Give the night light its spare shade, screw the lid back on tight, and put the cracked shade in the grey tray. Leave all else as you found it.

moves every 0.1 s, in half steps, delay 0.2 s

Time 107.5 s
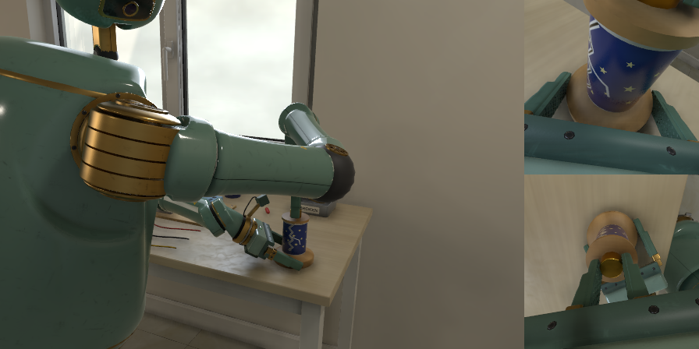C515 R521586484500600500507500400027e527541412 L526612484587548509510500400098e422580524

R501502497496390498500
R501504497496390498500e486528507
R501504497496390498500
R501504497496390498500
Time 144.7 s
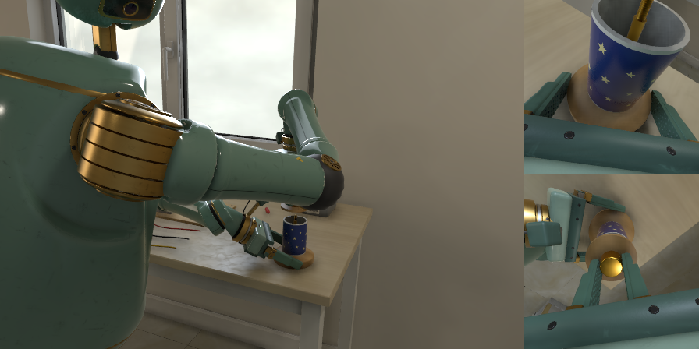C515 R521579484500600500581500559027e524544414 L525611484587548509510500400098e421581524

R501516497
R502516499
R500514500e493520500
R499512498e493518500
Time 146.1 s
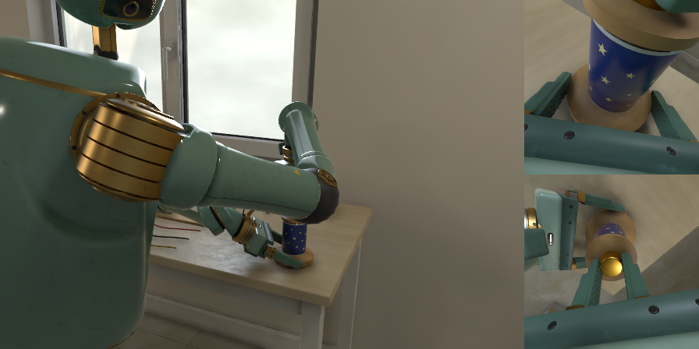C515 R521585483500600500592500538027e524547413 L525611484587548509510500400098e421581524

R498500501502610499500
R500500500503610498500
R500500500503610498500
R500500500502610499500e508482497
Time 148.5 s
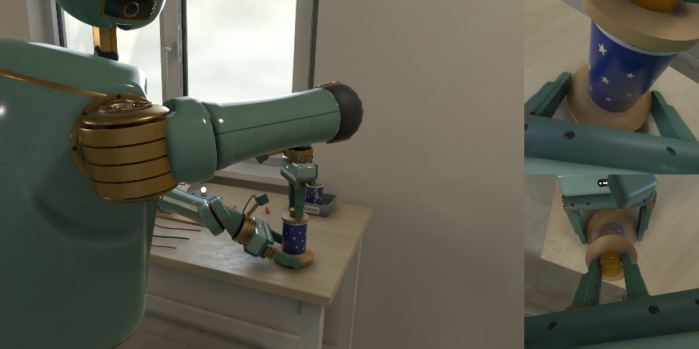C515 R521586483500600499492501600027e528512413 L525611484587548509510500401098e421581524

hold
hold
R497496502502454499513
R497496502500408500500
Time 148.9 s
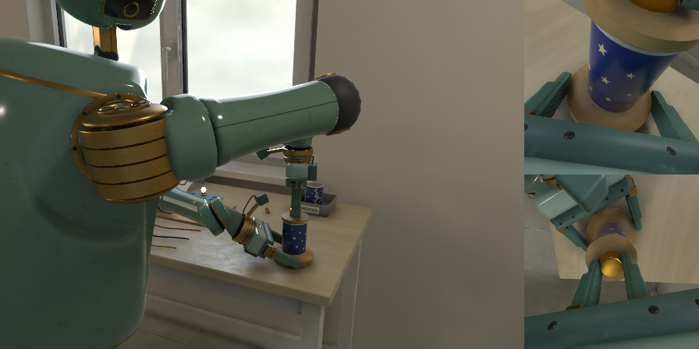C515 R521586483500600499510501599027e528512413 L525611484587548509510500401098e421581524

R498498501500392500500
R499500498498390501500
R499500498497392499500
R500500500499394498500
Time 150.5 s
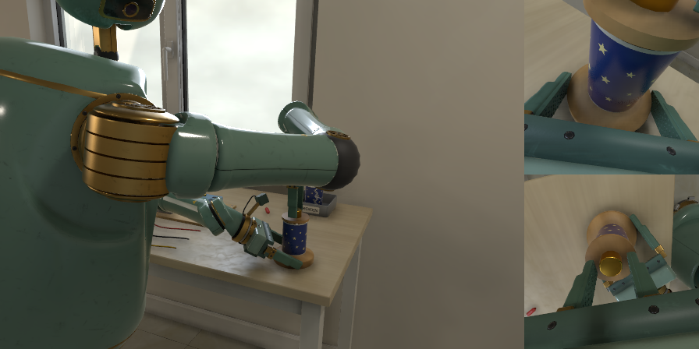C515 R521585484500600500487500401040e529536411 L525611484587548509510500401098e421581524

R497500499497394499500
R498500501498392501500
R499500498498392501500
R499498498499392498500
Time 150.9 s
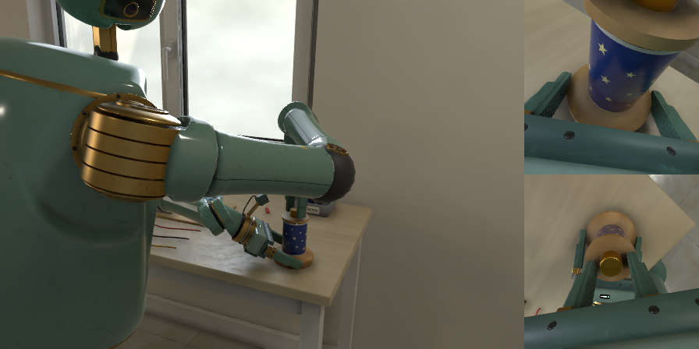C515 R521585484500600500564500423040e527541412 L525611484587548509510500401098e421581524

R500498500499392498500
R500500500497394499500e483526507
R499500498497394499500
R497500499497400499500
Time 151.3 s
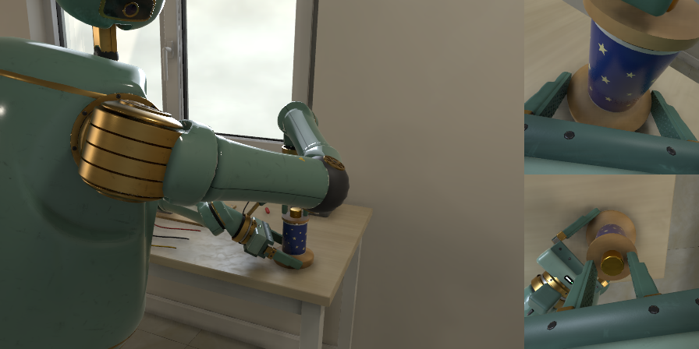C515 R521585484500600500600500495040e524546413 L525611484587548509510500401098e421581524

R500500500498438501500
R500500500500486500460
R499500498502544499500
R497498499503588501500
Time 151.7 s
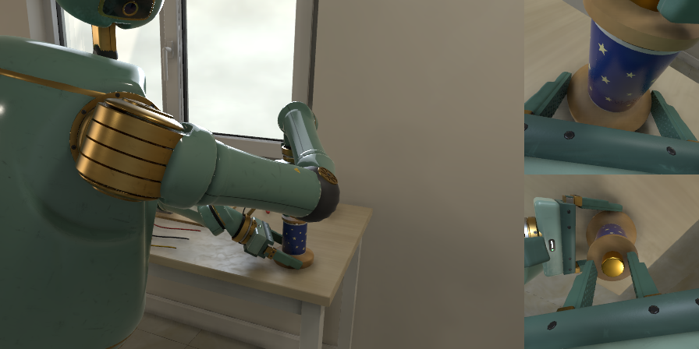C515 R521585484500600500587500550039e523549414 L525611484587548509510500401098e421581524

R497498499503608501500
R497498499503610501500
R498498501502610499500e509480499
R500498500503610501500
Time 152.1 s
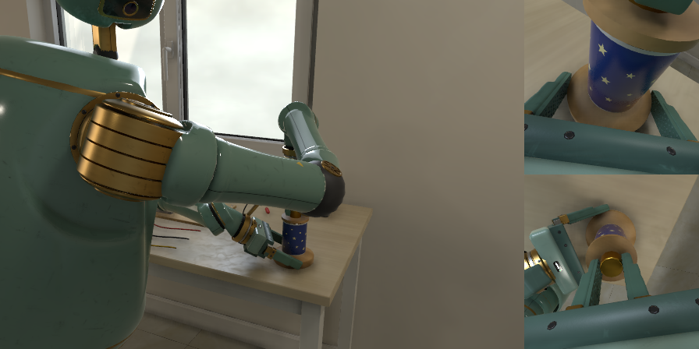C515 R521585484500600500599500487027e525544412 L525611484587548509510500400098e421580524

R500498500503610501500
R499498498502610499500
R497496499502610499500
R498496501503608501500
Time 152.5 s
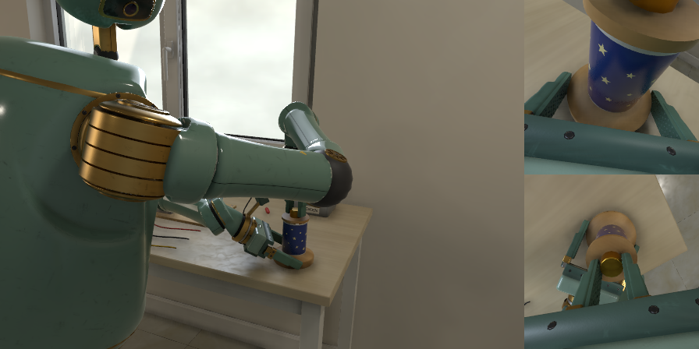C515 R521585484500600500557500418027e527539412 L525611484587549509510500400098e421581524

R500496500503608501500
R500496500504610499500
R500496500504610499500
R500496500503610501500
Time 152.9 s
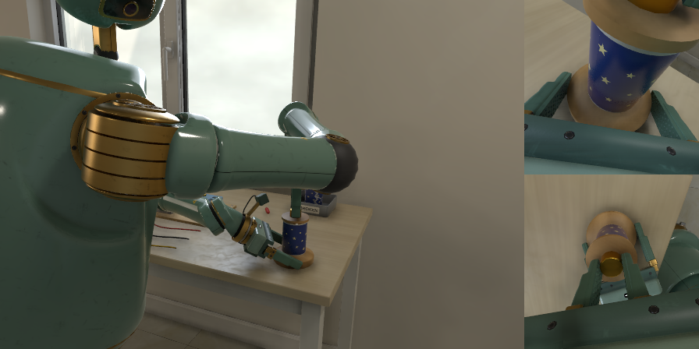C515 R521586484500600499477499403027e529533411 L525611484587548509510500400098e421581524

R498496501503610501500
R498496501503608498500
R500496500503608498500
R500496500503610501500
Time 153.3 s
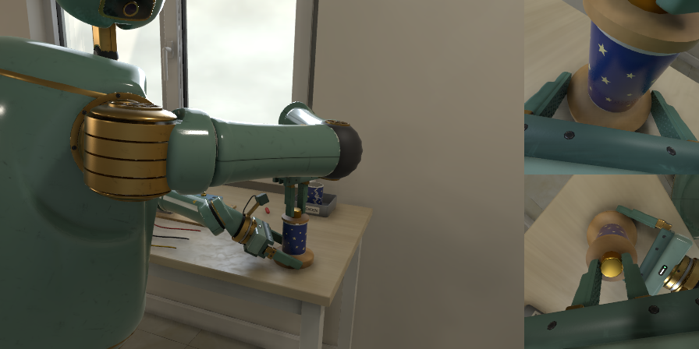C515 R521586484499600499412499452027e530527412 L525611484587548509510500400098e421581524

R500496500503610501500
R498496501502610499500
R497494499502610499500
R497494499504608499500
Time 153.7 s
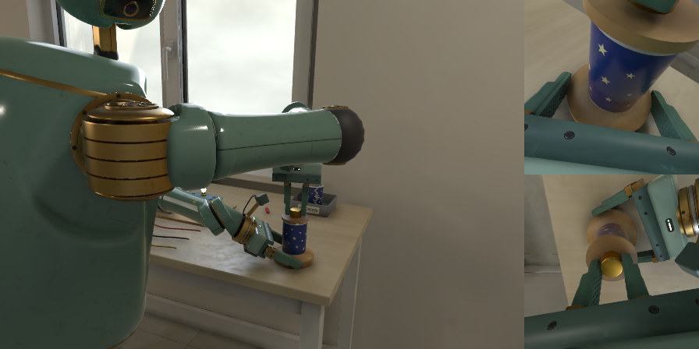C515 R521586484499600500406500533027e530521412 L525611484587548509510500400098e421581524

R498494501504608499500
R498494501503610501500
R498494501503610501500
R498494501503602501500
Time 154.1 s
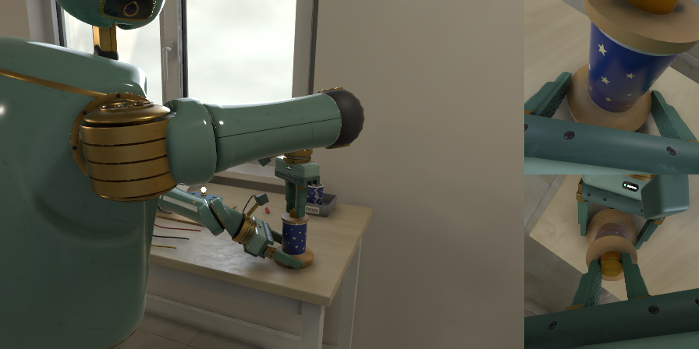C515 R521586483500600499462501592027e528514413 L525611484587548509510500401098e421581524

R498494501503562501500
R498494501503520501500
hold
hold
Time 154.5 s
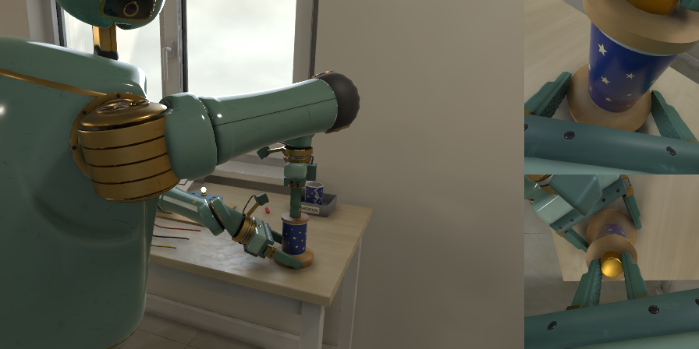C515 R521586483500600499520501598027e527511414 L525611484587548509510500401098e421581524

R498494501502454499513
R498494501500408500500
R499498498498392501500
R501502497499392498500
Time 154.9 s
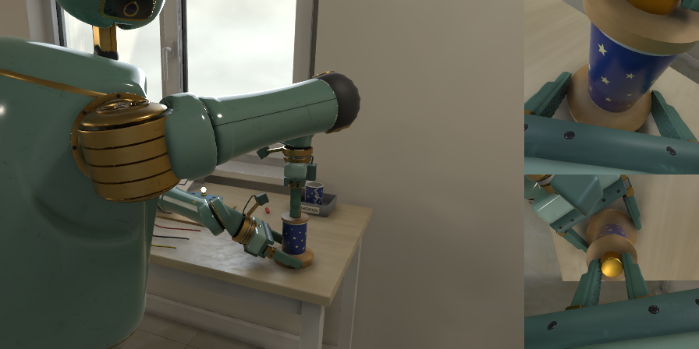C515 R521585484500600500497500600040e528513413 L525611484587548509510500401098e421581524

R501502497499394498500
R499500498497394499500
R500500500497392499500
R500500500497392499500
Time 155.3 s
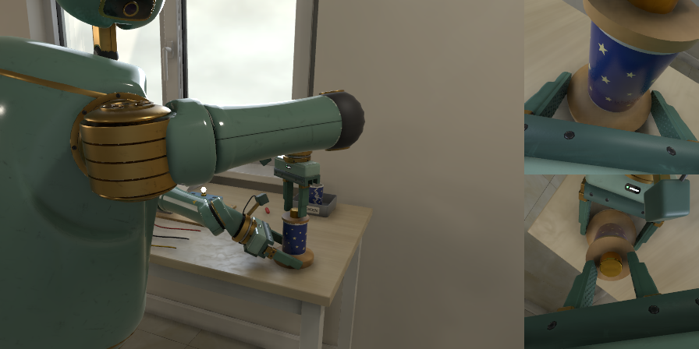C515 R521585484500600500425500566040e530520412 L525611484587548509510500401098e421581524

R499500498499394498500
R499500498499394498500
R499500498497392499500
R500500500497392499500
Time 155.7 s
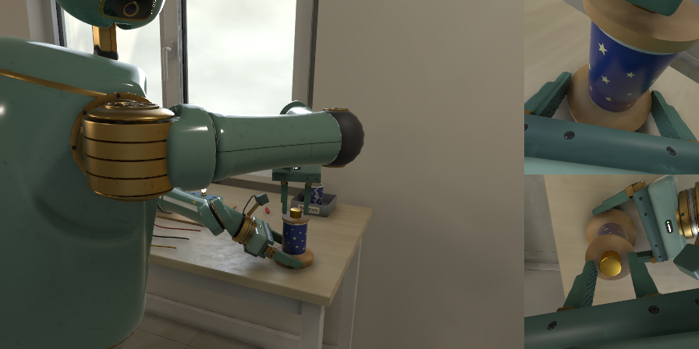C515 R521585484500600500401500490040e530526411 L525611484587548509510500401098e421581524

R500500500499392498500
R499500498499392498500
R499500498497394499500
R499498498497394499500
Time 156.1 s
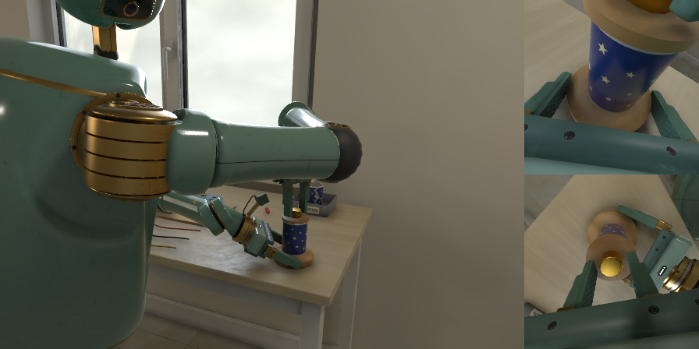C515 R521585484500600500440500420040e529532411 L525611484587548509510500401098e421581524

R499500498497392499500
R499500498497392499500
R500500500499394498500
R499500498499394498500
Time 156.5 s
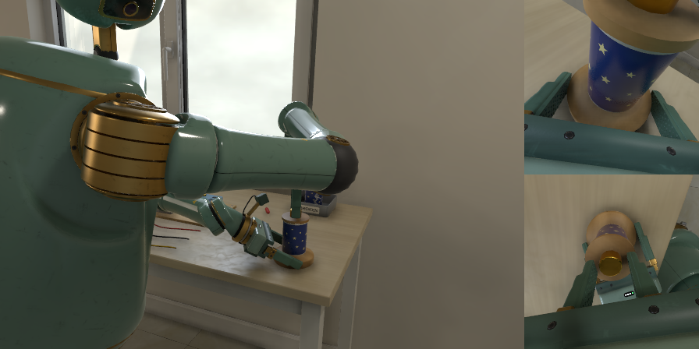C515 R521585484500600499518500402040e528537412 L525611484587548509510500401098e421581524

R499500498497392499500
R500498500497392499500
R497500499498394501500
R499500498498394501500e486530504
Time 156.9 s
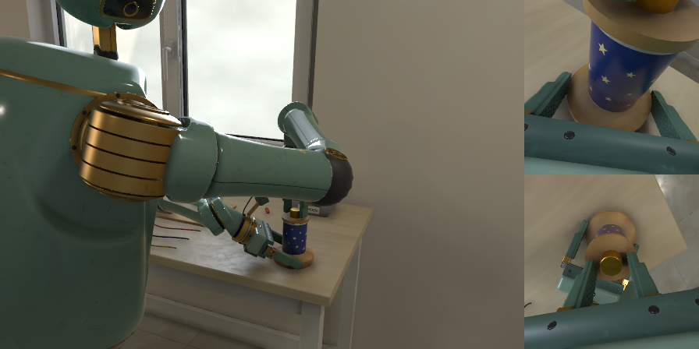C515 R521585484500600500584500446040e526542412 L525611484587548509510500401098e421581524

R499500498497392499500
R500500500499400498500
R500500500500438500500
R499500498500486500460
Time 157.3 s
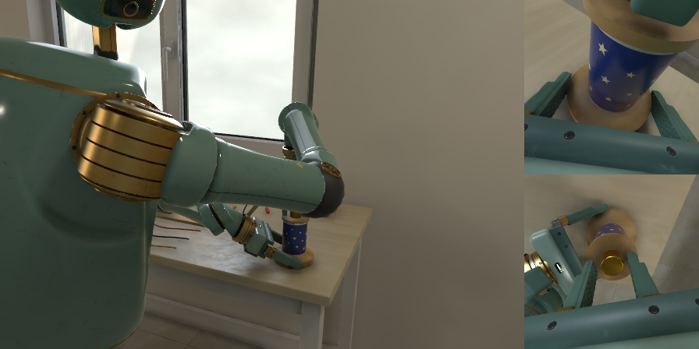C515 R521585484500600500597500524040e523548413 L525611484587548509510500401098e421581524

R499498498500544500500
R500498500502588499500
R500498500503608501500
R500498500503610501500
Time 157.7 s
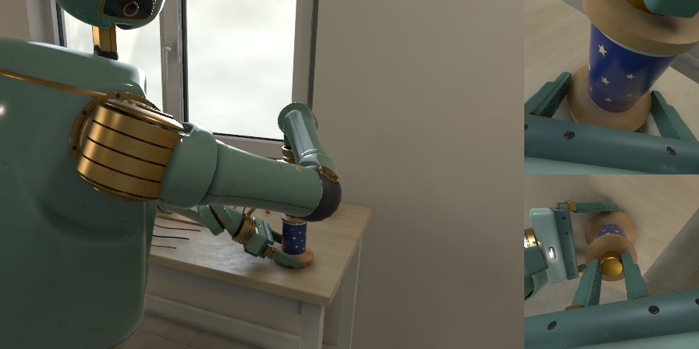C515 R521585484500600500598500518027e524546413 L525611484587548509510500400098e421581524

R498498501502610499500
R497498499502610499500e508480497
R499496498503610498500
R500496500503610498500
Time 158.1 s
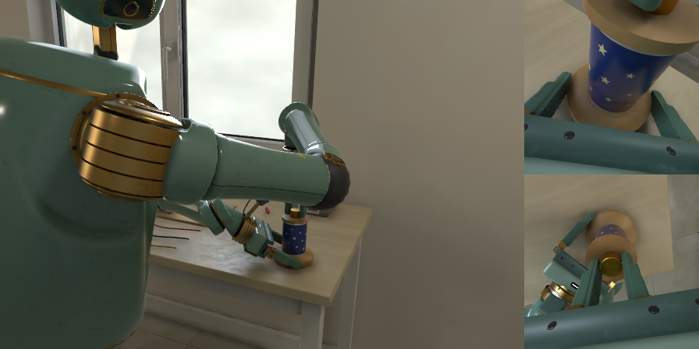C515 R521586484500600499579500439027e527541412 L525611484587548509510500400098e421581524

R500496500503608501500
R500496500503608501500
R500496500503610501500
R500496500503610501500
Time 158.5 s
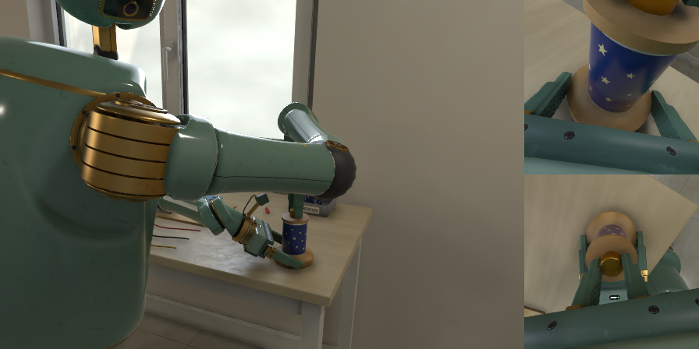C515 R521586484500600500508500400027e528535412 L525611484587549509510500400098e421580524

R500496500504610499500
R500496500503610498500
R500496500502610499500
R500496500503608501500
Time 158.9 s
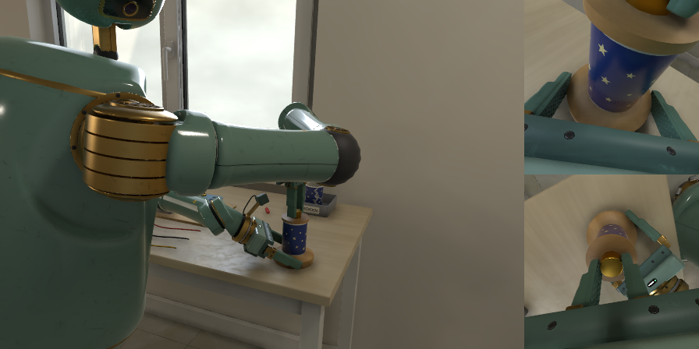C515 R521586484500600500439499421027e529531411 L525611484587548509510501400098e421581524

R500496500504608499500
R499494498503610498500
R497494499502610499500
R498494501503608501500
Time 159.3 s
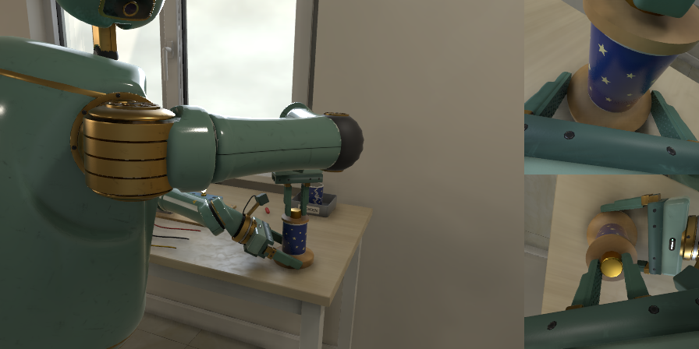C515 R521586484499600500400499502027e530524412 L525611484587548509510500400098e421581524

R498494501503608501500
R498494501503610501500
R498494501503610501500
R498494501504610499500
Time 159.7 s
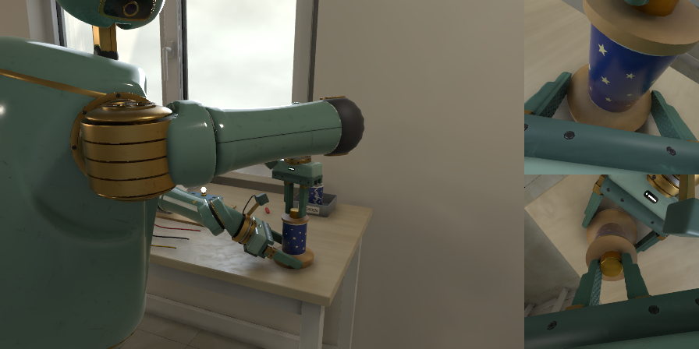C515 R521586484500600499435500576027e529517413 L525611484587548509510500400098e421581524

R497494499504610499500
R498494501503602501500
R498494501503562501500
hold
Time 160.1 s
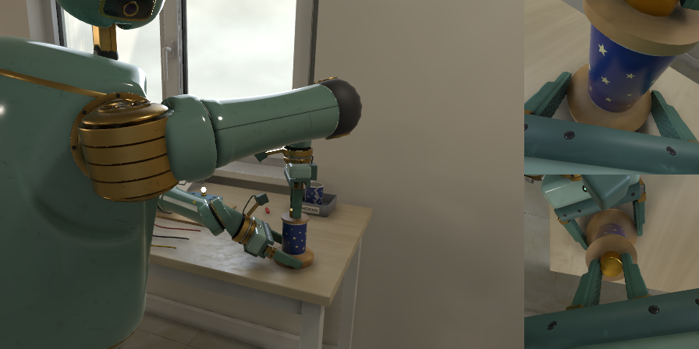C515 R521586483500600499513501599027e527511414 L525611484587548509510500401098e421581524

R498494501503502501500
hold
R497494502502492499513
R497494502502454499500
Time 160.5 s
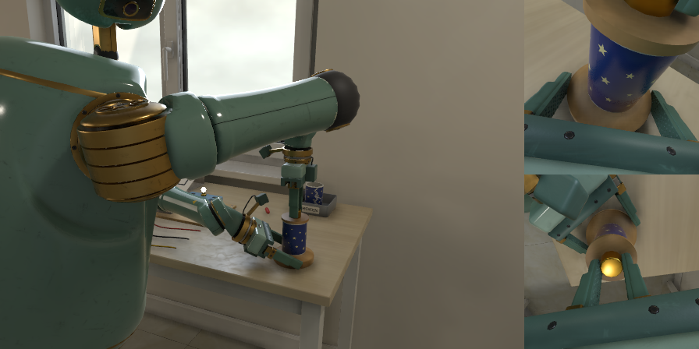C515 R521586483500600499530501595027e527510414 L525611484587548509510500401098e421581524

R498494501500412500500
R501500497497396499500
R501502497497392499500
R499502498497392499500
